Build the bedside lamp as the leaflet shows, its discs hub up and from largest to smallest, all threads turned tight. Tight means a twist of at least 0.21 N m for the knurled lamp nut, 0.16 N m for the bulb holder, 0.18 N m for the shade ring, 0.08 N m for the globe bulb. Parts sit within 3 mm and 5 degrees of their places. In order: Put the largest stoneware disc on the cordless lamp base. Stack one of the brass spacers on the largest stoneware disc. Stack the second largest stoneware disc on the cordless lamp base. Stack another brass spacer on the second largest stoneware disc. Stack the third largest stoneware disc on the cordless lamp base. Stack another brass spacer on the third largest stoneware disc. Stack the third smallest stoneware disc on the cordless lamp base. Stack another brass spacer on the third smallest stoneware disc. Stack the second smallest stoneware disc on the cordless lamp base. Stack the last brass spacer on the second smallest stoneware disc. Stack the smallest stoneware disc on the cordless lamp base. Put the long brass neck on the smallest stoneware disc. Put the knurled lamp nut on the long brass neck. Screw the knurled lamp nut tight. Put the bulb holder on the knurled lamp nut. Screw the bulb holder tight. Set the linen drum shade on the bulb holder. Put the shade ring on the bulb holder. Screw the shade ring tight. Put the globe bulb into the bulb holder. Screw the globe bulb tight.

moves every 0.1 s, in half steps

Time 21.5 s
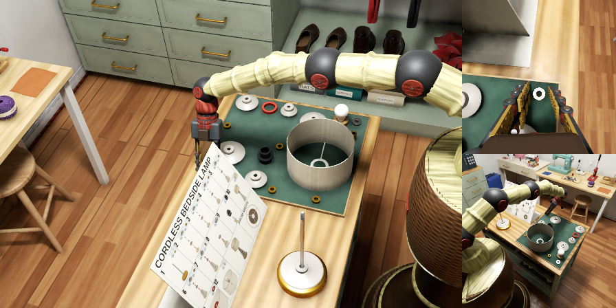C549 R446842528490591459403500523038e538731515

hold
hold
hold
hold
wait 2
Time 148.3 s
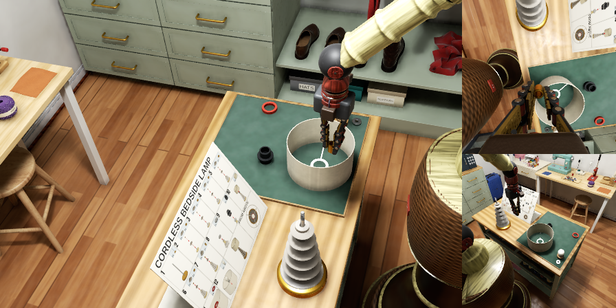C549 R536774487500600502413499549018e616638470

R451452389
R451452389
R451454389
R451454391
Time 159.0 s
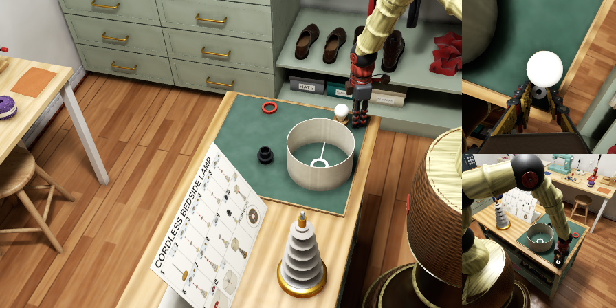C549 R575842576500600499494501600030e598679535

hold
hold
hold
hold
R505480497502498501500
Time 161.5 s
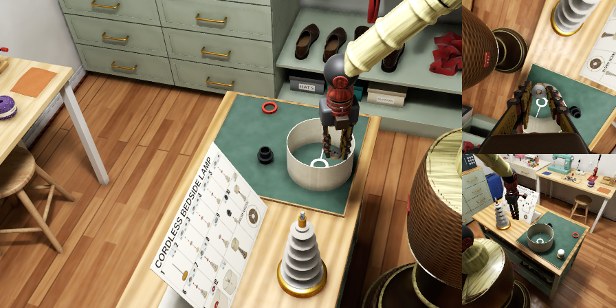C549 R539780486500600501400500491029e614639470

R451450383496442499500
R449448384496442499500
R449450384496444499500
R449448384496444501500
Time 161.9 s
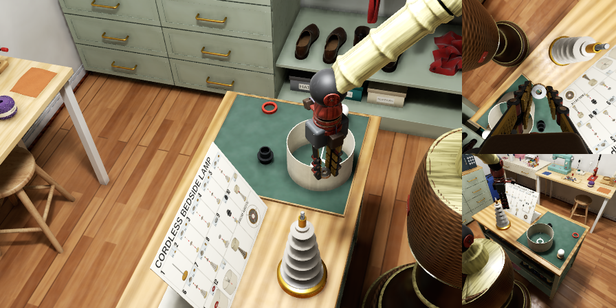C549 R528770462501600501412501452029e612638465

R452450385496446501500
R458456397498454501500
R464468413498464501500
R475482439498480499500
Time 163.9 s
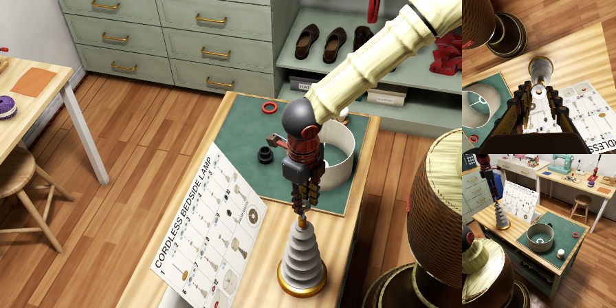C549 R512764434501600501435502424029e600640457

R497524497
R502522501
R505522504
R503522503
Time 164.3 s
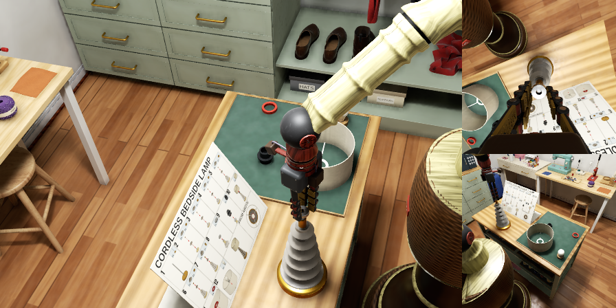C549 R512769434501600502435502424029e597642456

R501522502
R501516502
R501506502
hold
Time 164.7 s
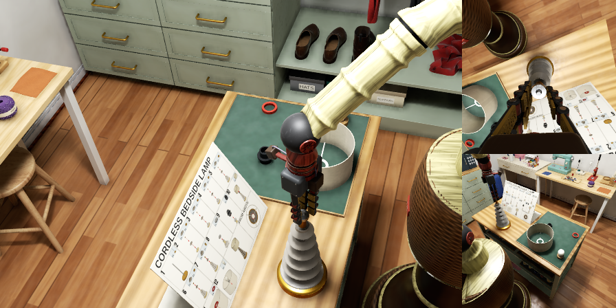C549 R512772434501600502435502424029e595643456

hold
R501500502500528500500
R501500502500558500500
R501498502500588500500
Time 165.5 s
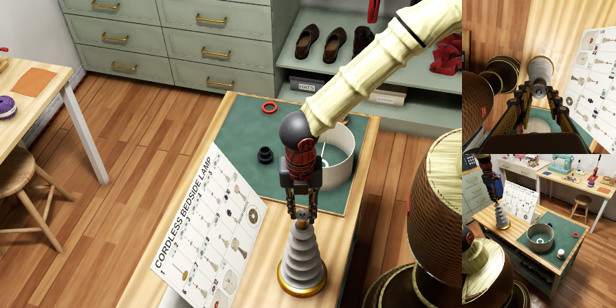C549 R511772434502600500401502511029e595643456

R501496502500620500500
R501496502500618500500
R501496502500618500500
R501496502500618500500
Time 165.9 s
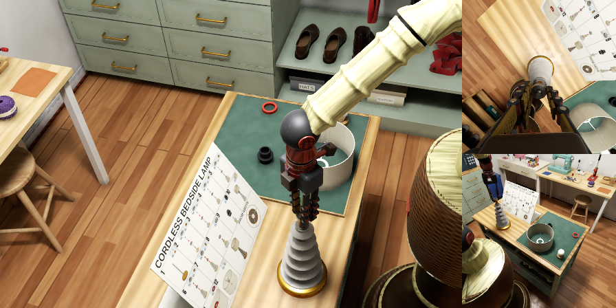C549 R511772434501600498452502587029e595643456

R501496502500618500500
R501496502500618500500
R501496502500618500500
R501496502500618500500
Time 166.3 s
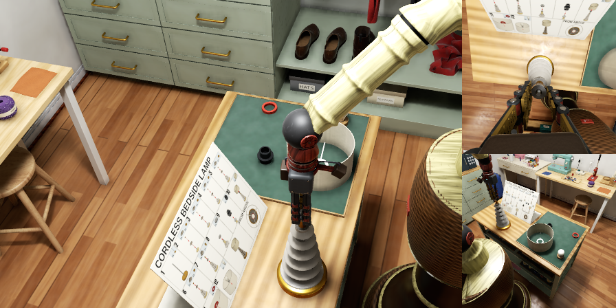C549 R511772434499600498533502594029e596642457

R501496502500618500500
R501496502500618500500
R501496502500616500500
R501496502500616500500
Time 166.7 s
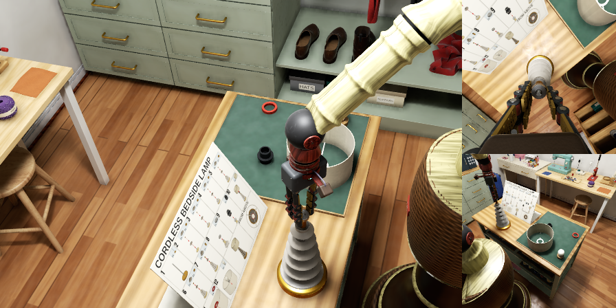C549 R512772434498600499592503539029e597642457

R501496502501618498500
R501496502501618498500
R501496502502618499500
R501496502502618501500
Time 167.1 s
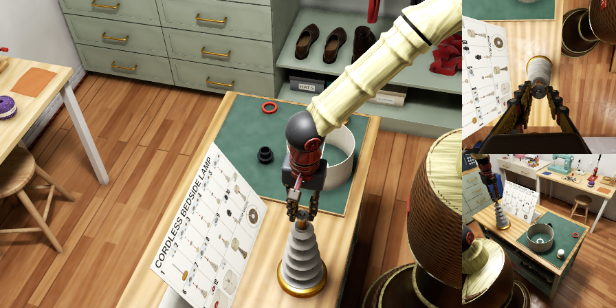C549 R512772434498600501590502457029e597642456

R501496502500614500510
R501496502500594500500
R501496502502568501500
R501496502502536501500
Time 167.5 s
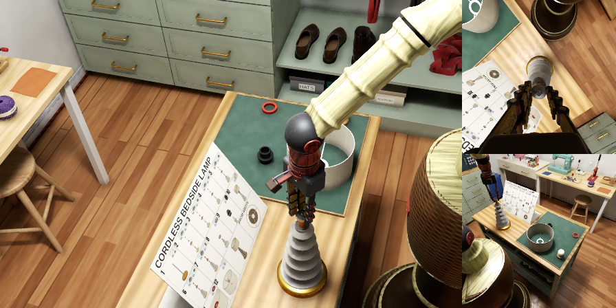C549 R512772434499600502550502413030e596642456

R501496504500514500500
hold
hold
hold
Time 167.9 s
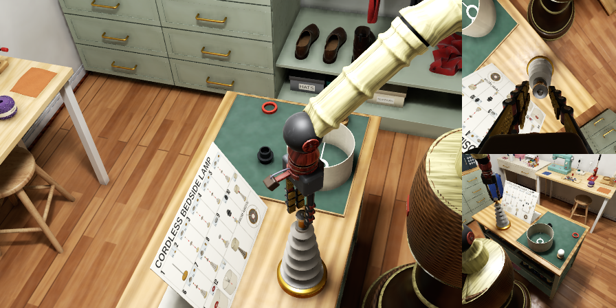C549 R511772434499600502547502412039e596642456

hold
hold
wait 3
R504496501
R506496502
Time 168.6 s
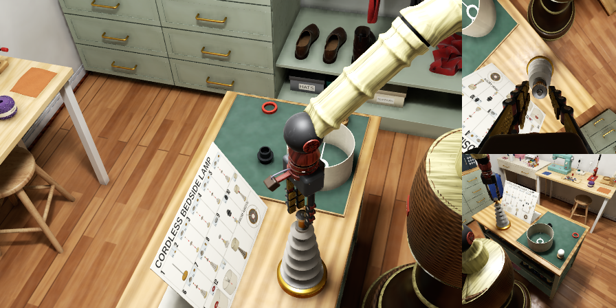C549 R512772434499600502548502412039e596642456

hold
hold
hold
R501498502500472500500
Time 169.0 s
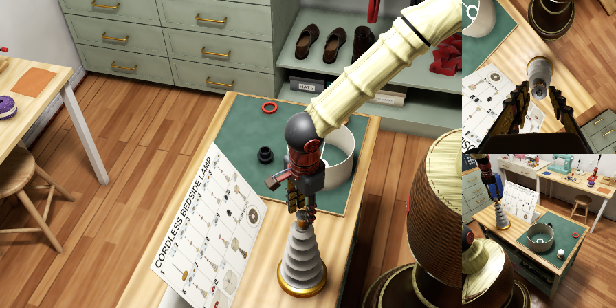C549 R512772434499600502549502413039e596642456

R502498501500442500500
R504498501500412500500
R504496501498396501500
R503496503498386501500
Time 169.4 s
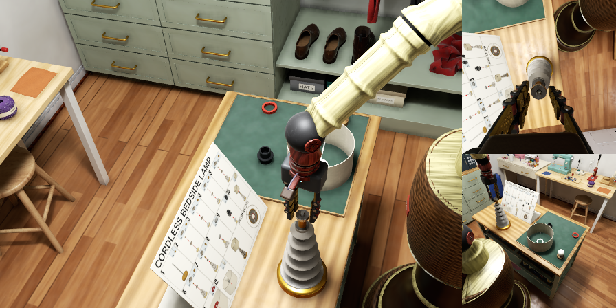C549 R512772434498600500592502460039e597642456

R501498502498384499500
R501498502500384500500
R502498501500384500500
R502498501500384500500
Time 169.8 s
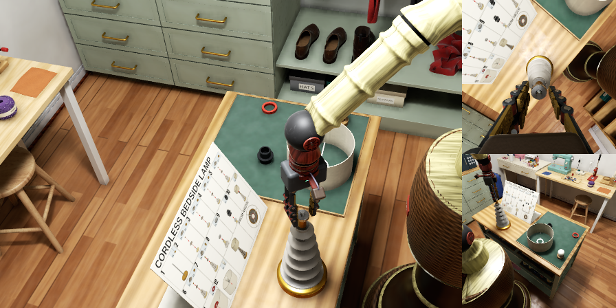C549 R512773434499600499591502541039e597642456

R501498502500384500500
R501498502500384500500
R503498503500384500500
R504498501500384500500
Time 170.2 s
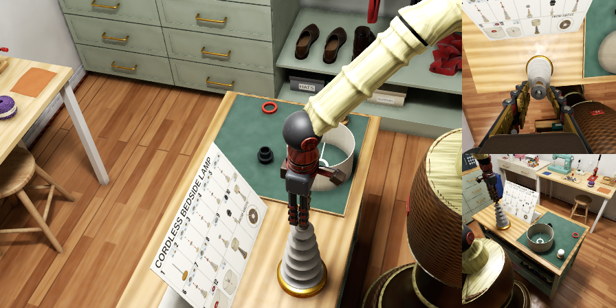C549 R512773434500600499532501595039e596642456

R504496501500384500500
R502498501500384500500
R502498501498384501500
R504498501498384501500
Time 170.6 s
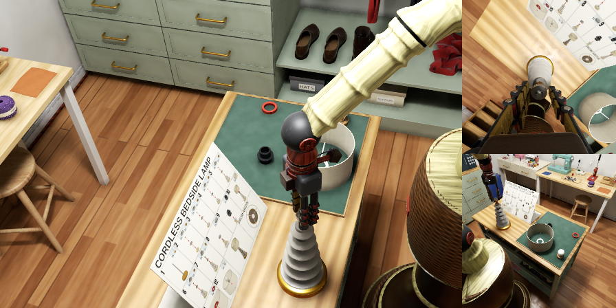C549 R511773434501600499452501587039e595643456

R503498503499384502500
R503498503500384500500
R502498501500386500500
R502498501499386502500
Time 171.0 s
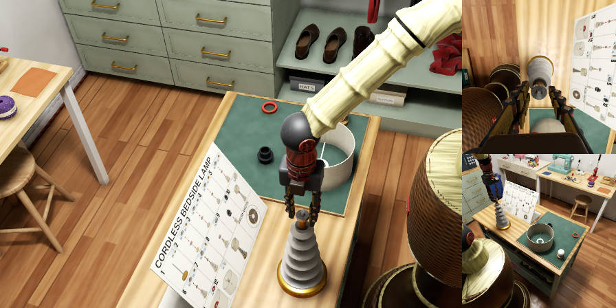C549 R511773434501600500403501524039e595643456

R504498501499384502500
R503498503499384502500
R503496503499384502500
R504498501498384501500
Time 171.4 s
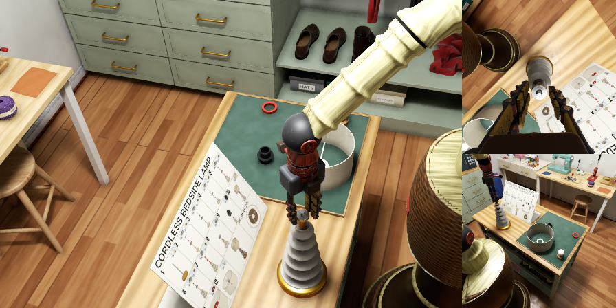C549 R512774434500600500417500444039e595643456

R504498501498384499500
R502498501500384500500
R501496502499388502483
R504498501498408501500
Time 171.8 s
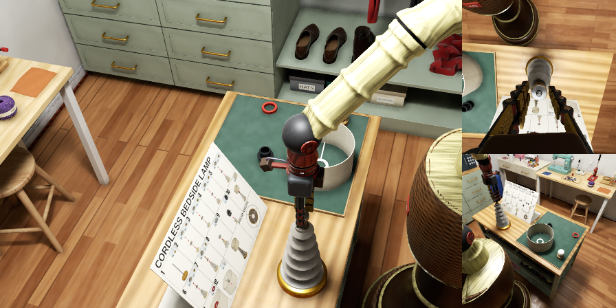C549 R512774434500600500482500402039e595643456

R504498501498432499500
R503496503500462500500
R501496502
hold
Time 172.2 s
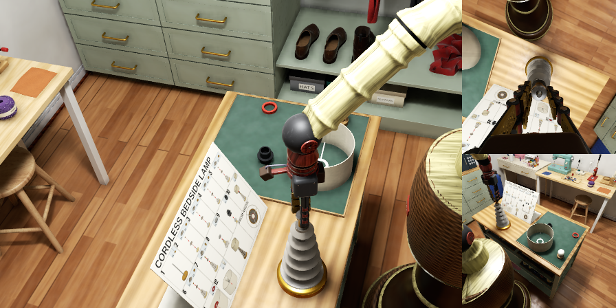C549 R512774434500600500506500400031e595643456

hold
hold
hold
R503496503500528500490
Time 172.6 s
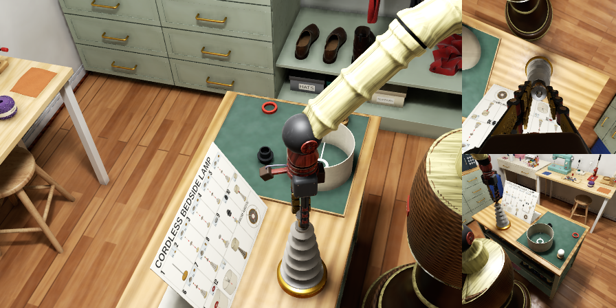C549 R512774434500600500504500400029e595643456

R503496503500558500500
R503496503500588500500
R503498503500606500500
R503498503500614500500
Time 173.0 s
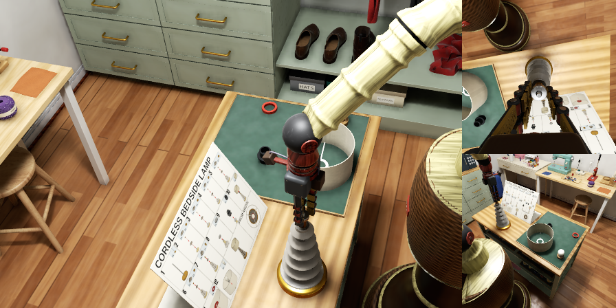C549 R512774434500600500443500418029e595643456

R503498503500616500500
R503498503502616499500
R503498503502616499500
R503498503501618498500
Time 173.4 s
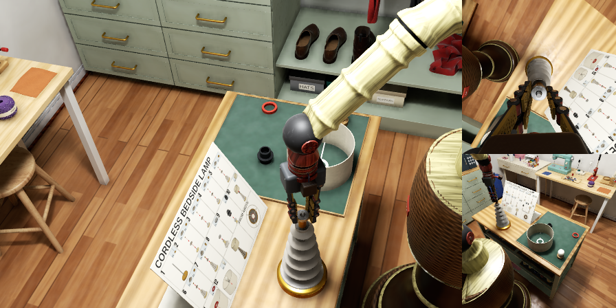C549 R512774434500600500401500487029e595643456

R503496503501618498500
R503496503501616498500
R503496503501616498500
R503496503501616498500
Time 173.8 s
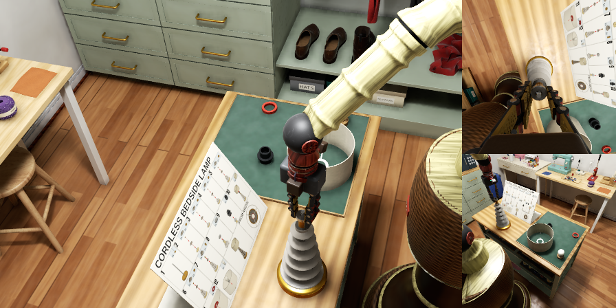C549 R511774434499600500424500564029e595643456

R503496503501616498500
R503496503501616498500
R503496503501616498500
R503496503501616498500
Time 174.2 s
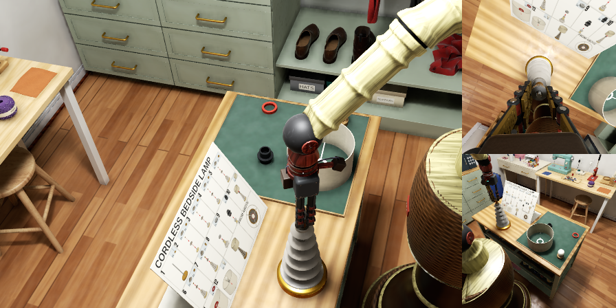C549 R511774434500600500496500600029e595643456

R503496503501616498500
R503496503501616498500
R503496503500618500500
R503496503500618500500
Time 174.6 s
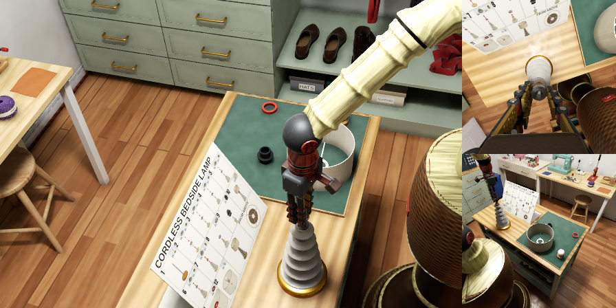C549 R512774434500600500571500570029e595643456

R504496501501616498500
R504496501501616498500
R503496503501616498500
R503496503501616498500
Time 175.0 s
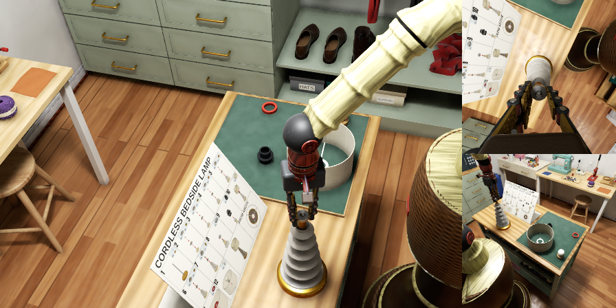C549 R512774434500600500600500495029e595643456

R503496503501616498500
R503496503501616498500
R503496503501614498510
R503496503501594498500
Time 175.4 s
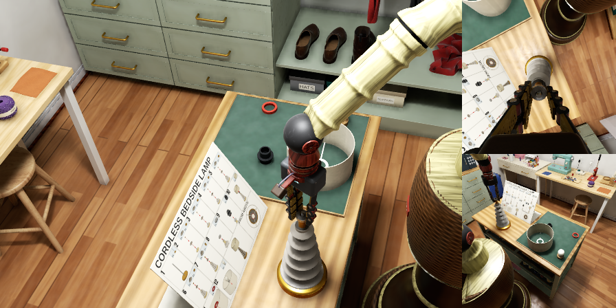C549 R512774434499600500565500424029e595643456

R503496503501568498500
R503496503501538498500
hold
hold
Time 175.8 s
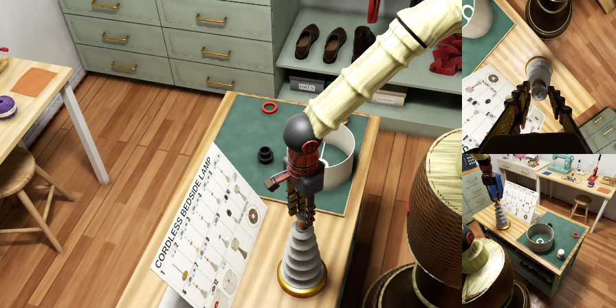C549 R512774434500600500546500411039e595643456

R502498501
hold
hold
hold
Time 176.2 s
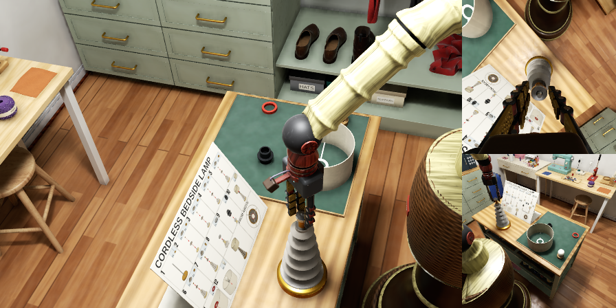C549 R512774434500600500546500411039e595643456

hold
R504496501500472500500
R504496501500442500500
R502496501498414499500
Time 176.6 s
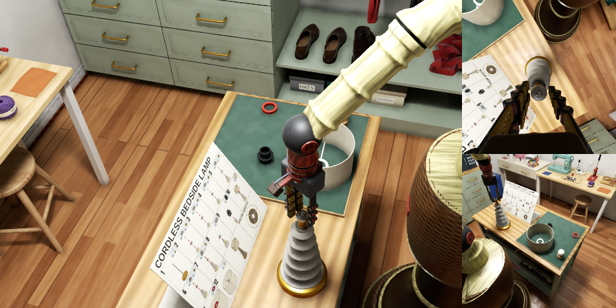C549 R512774434500600500568500427039e595643456

R502496501498396501500
R501496502499386502500
R503496503500384500500
R504496501500384500500
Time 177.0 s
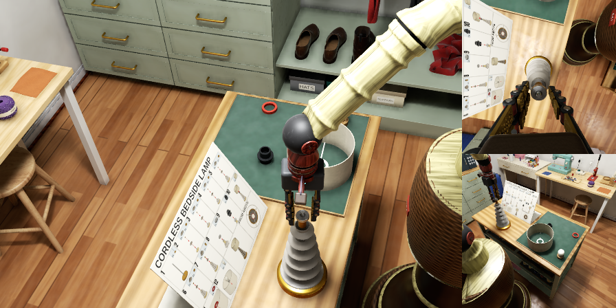C549 R512774434500600500599500488039e595643456

R502498501498384499500
R503498503498384499500
R503496503500384500500
R503496503499384502500
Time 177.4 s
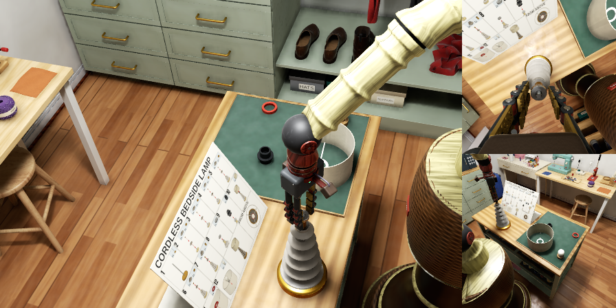C549 R512774434500600500569500573039e595643456

R504496501498384501500
R504498501498386499500
R501496502500386500500
R501496502499384502500
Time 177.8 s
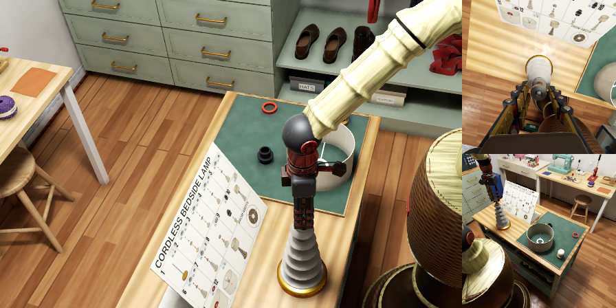C549 R512774434500600500494500600039e595643456

R502496501499384502500
R504498501500384500500
R504496501500384500500
R501496502498384499500
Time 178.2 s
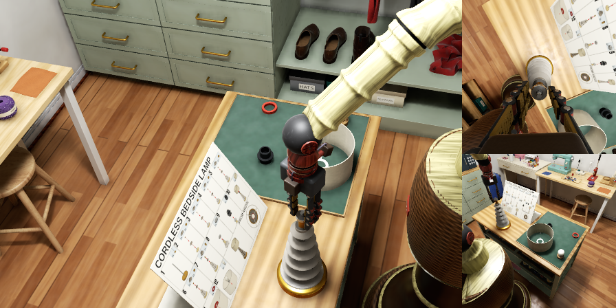C549 R512774434500600500422500563039e595643456

R501496502498384501500
R503498503499384502500
R504498501499384502500
R504496501500384500500
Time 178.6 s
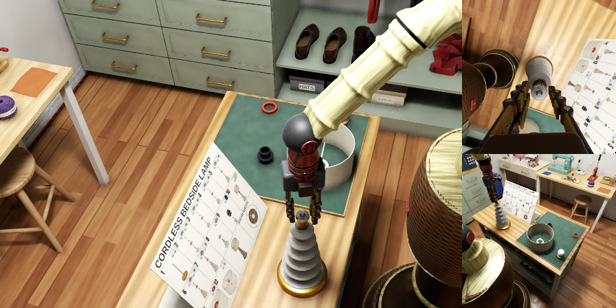C549 R512774434500600500401500485039e595643456

R502496501500384500500
R502496501500384500500
R504498501498386501500
R503496503498386501500
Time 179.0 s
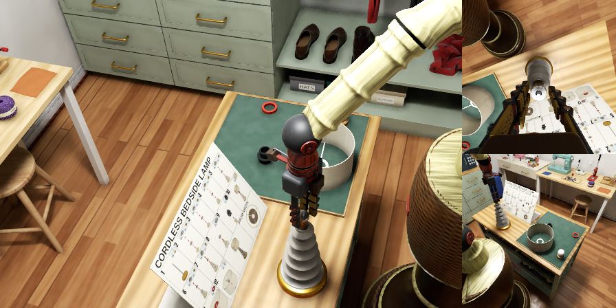C549 R512774434500600500444500417039e595643456

R503496503499388502484
R501496502500406500500
R504498501500432500500
R502498501500464500500
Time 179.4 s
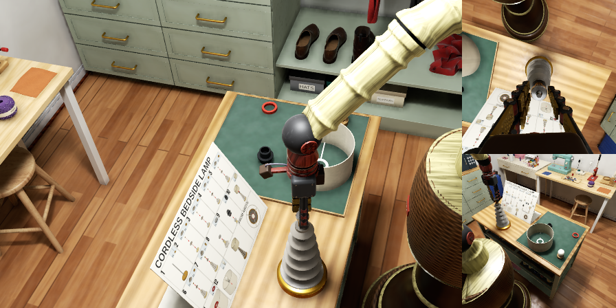C549 R512774434500600500500500400034e595643456

R504496501
R503496503500498500500
hold
hold
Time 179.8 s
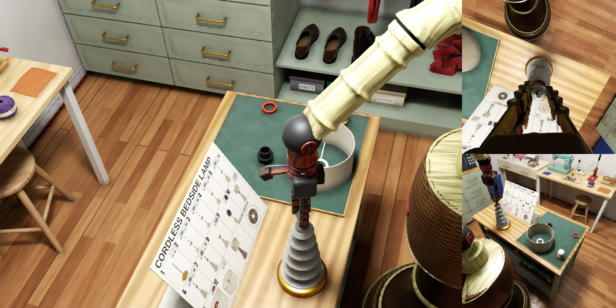C549 R512774434500600500503500400029e595643456

R503496503500500500490
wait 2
R503496503500528500500
R503496503500558500500
R503496503500588500500
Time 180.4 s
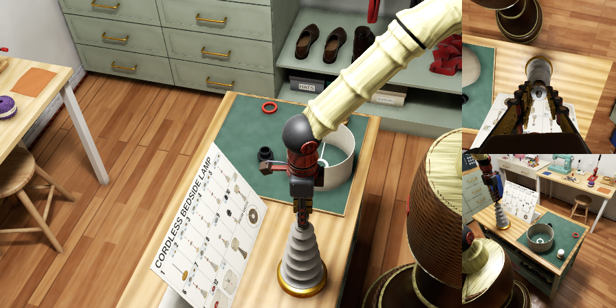C549 R512774434500600500477500403029e595643456

R503496503500606500500
R503496503500614500500
R503496503500616500500
R503496503500616500500
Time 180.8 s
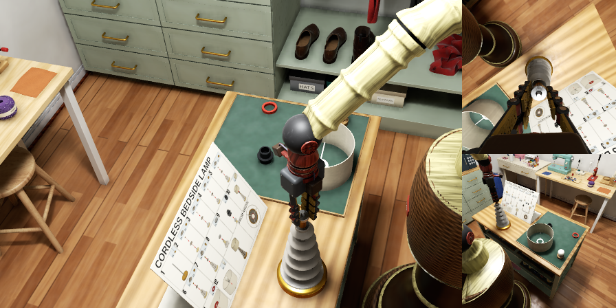C549 R512775434500600500414500449029e595643456

R504496501501616498500
R504496501501618498500
R504496501501616498500
R504496501501616498500
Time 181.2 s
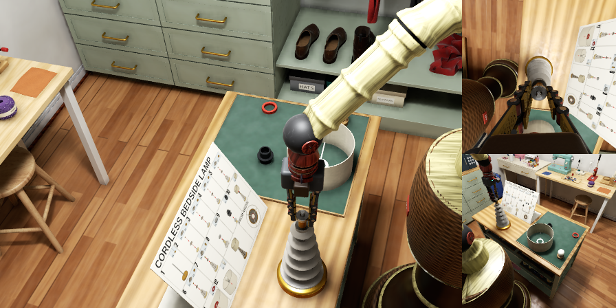C549 R512775434499600500404500529029e595643456

R504496501501616498500
R504496501501616498500
R504496501501616498500
R504496501501616498500
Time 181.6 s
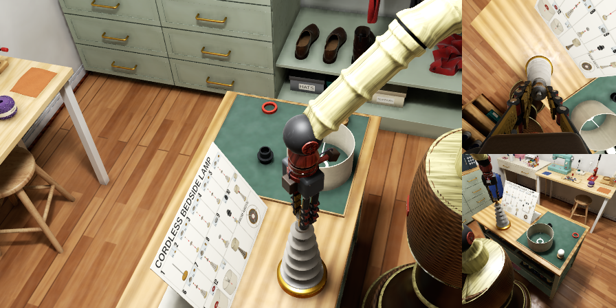C549 R512775434500600500457500590029e595643456

R504496501501616498500
R504496501500616500500
R504496501500616500500
R504496501500616500500
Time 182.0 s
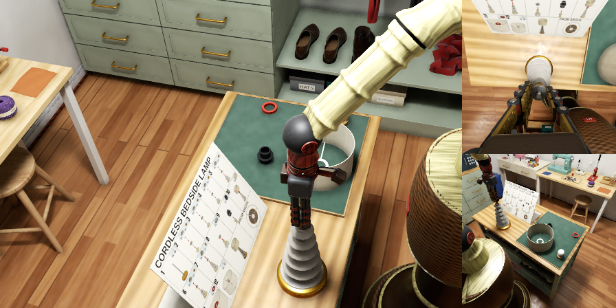C549 R512775434500600500538500593029e595643456

R504496501500616500500
R504496501500616500500
R504496501501616498500
R504496501501616498500
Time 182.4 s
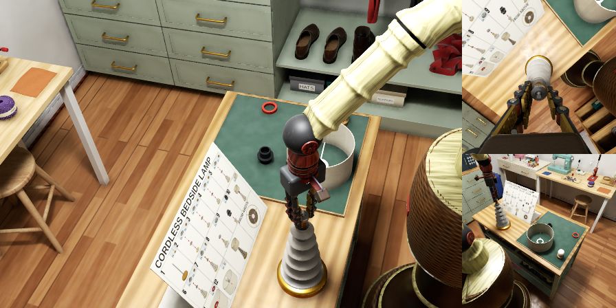C549 R512775434500600500594500535029e595643456

R504496501501616498500
R504496501501616498500
R504496501501616498500
R504496501501616498500
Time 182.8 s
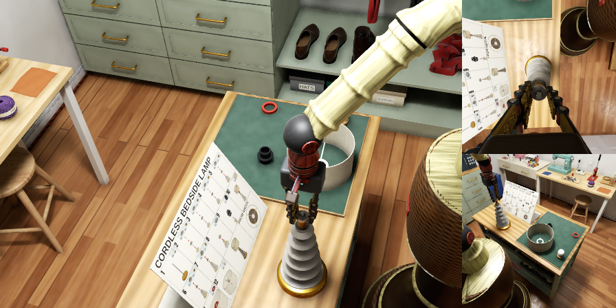C549 R512775434499600500589500455029e595643456

R503496503501612498510
R503496503501592498500
R503496503501568498500
R503496503501538498500
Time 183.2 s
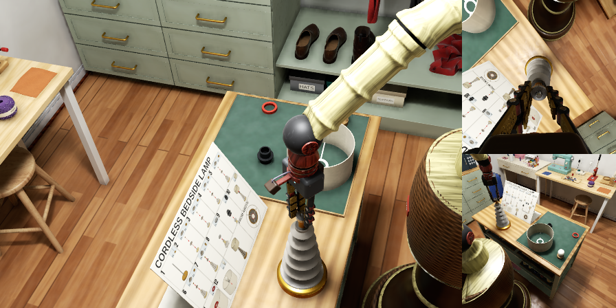C549 R512775434500600500548500412032e595643456

Re501516498
R502496501
hold
hold
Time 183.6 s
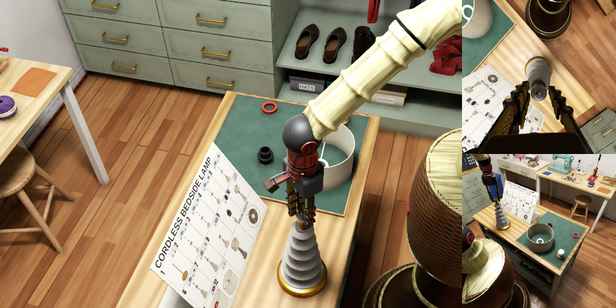C549 R512775434500600500546500411039e595644456

hold
hold
R503496503499472502500
R503496503499442502500
R504496501500414500500
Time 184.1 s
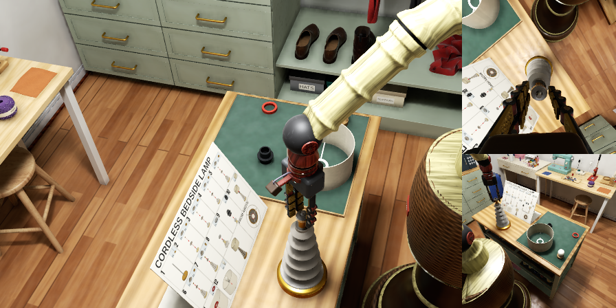C549 R512775434500600500562500422039e595644456

R502496501498396499500
R502498501498386499500
R501498502499384502500
R503496503499384502500
